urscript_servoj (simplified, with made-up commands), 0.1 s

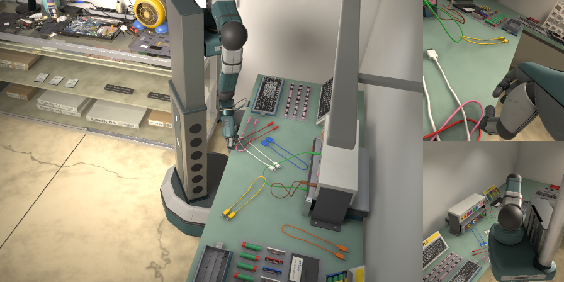R joints 102 77 129 -67 30, 14 -351 32, 26 -18 -95, -58 -81 0, 10, tips 17 29 106, 18 65 108, 7 43 74. Torso joints 858. Base. Camera -495 -1496 1255, 24 68 -69, 95 -33 0
servoj([1.7847, 1.3514, 2.2460, -1.1658, 0.5157])
rq_move(229)
set_thumb([0.017, 0.029, 0.106])
set_index([0.018, 0.065, 0.108])
set_middle([0.007, 0.043, 0.074])
set_torso([0.858])
set_base([0.000, 0.000, 0.0000])

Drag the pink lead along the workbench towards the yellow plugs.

servoj([1.7610, 1.3779, 2.2011, -1.1513, 0.5198])
rq_move(228)
set_middle([0.007, 0.044, 0.074])
set_base([0.000, 0.000, 0.0001])
